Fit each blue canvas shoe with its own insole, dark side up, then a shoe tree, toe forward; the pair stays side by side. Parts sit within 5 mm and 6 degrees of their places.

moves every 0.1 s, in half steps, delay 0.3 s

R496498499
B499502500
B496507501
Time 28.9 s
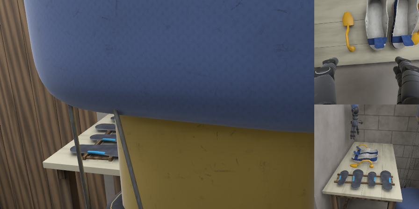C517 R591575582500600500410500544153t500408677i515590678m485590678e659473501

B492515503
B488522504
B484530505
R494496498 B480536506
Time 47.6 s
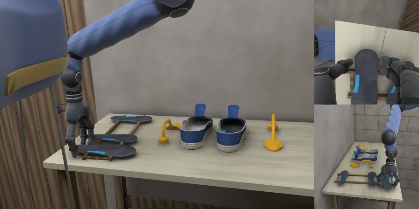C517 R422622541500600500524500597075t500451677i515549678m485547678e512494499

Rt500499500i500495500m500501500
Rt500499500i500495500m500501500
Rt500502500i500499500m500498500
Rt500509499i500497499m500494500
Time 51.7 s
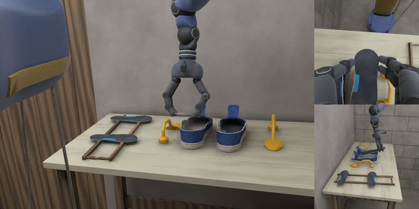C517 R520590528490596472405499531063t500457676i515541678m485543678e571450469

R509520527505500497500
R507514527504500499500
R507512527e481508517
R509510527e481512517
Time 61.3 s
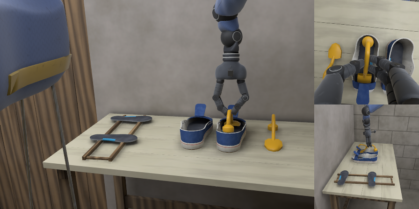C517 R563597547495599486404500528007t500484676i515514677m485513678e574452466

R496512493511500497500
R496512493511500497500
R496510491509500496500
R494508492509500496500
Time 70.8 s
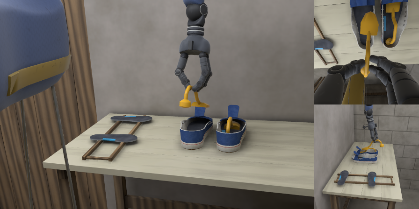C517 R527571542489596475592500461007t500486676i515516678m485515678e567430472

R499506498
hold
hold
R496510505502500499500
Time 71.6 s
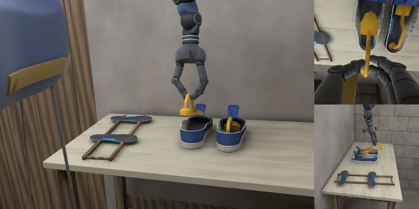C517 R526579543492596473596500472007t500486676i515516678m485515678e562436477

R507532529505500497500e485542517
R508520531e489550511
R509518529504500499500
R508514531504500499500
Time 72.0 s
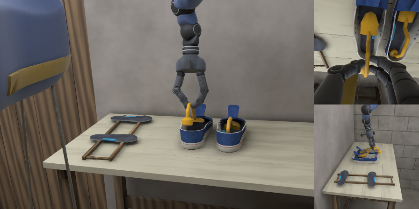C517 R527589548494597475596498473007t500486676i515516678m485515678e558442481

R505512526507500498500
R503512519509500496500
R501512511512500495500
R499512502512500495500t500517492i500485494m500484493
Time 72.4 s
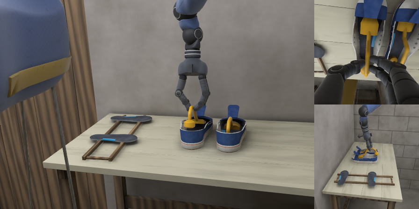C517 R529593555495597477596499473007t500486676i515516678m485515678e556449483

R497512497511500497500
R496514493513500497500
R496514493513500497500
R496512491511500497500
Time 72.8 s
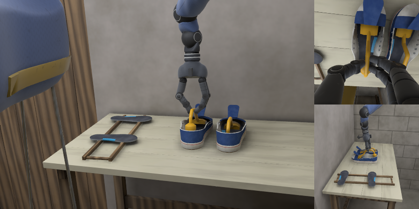C517 R530596557498599484596498472007t500486676i515516678m485515678e557451482

R495512495509500496500
R496512493509500496500
R494510492509500496500
R494510490509500496500
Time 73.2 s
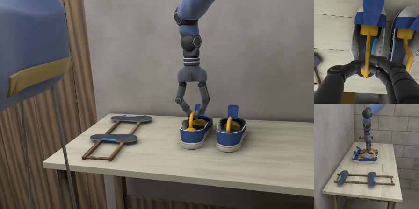C517 R530600556500600493596498472007t500486676i515516678m485515678e562452478

R496508493509500498500
R497504495
hold
hold
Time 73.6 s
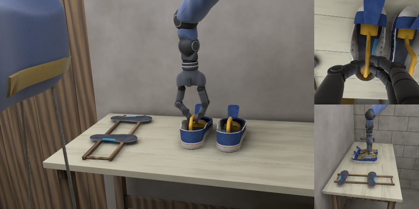C517 R529603555502600499596497472007t500486676i515516678m485515678e564453476

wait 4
R498498499
hold
hold
hold
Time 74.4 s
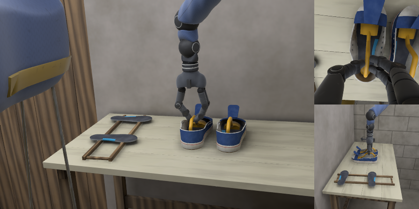C517 R529603555502600500596498472007t500486676i515516678m485515678e566453474

Rt500509496i500492497m500492497
Rt500499500i500499500m500499500
Rt500499500i500502500m500501500
Rt500498500i500503500m500503500
Rt500497500i500504500m500504500
Rt500491500i500508500m500508500
R499496498t500483500i500515500m500515500
Rt500478500i500521500m500521500
Ri500515500
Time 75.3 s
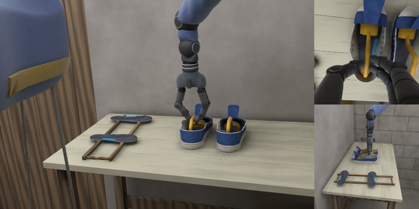C517 R529603555502600500596498472014t500483677i515519678m485518678e566453475

hold
Ri500503500
hold
hold
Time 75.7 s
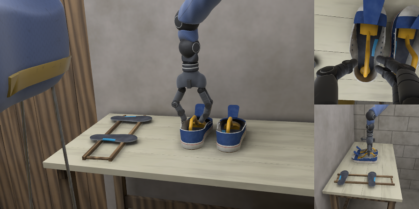C517 R529603555502600500596498472054t500461677i515538678m485537679e566453474

R498496499
R498488499
R496474499
R497450497
R495426496
R493408494
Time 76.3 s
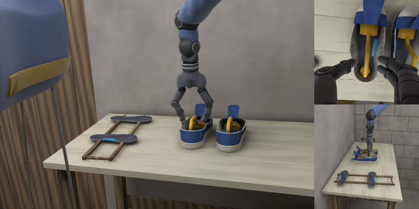C517 R529603555502600500596498472060t500458677i515540678m485541678e566453474

R491404487
R487410473
R481422455e523452471
R481442449e520460472
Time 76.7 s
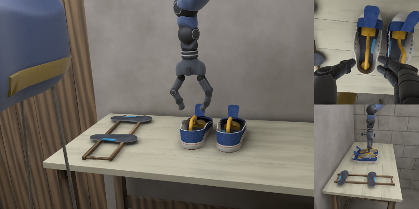C517 R529589554502600501596498472060t500458677i515540678m485541678e569445471

R486462455e517478478
R488480470
R493490488
hold
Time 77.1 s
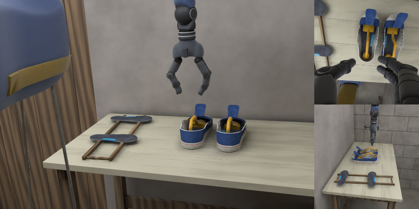C517 R526573547502600501596498472060t500458677i515540678m485541678e574434465

hold
hold
hold
hold
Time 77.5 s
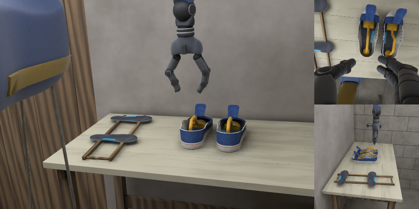C517 R525571543502600500596498472060t500458677i515540678m485541678e575432463

hold
hold
hold
hold
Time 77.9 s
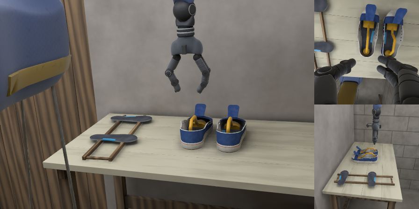C517 R525571543502600500596498472060t500458677i515540678m485541678e575432463

hold
hold
hold
hold
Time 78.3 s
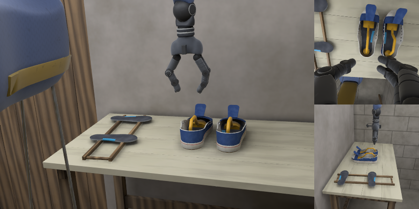C517 R525571543502600500596498472060t500458677i515540678m485541678e575432463

hold
hold
hold
hold
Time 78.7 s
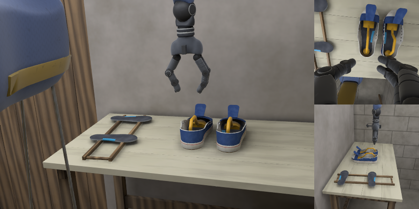C517 R525571543502600500596498472060t500458677i515540678m485541678e575432463

done
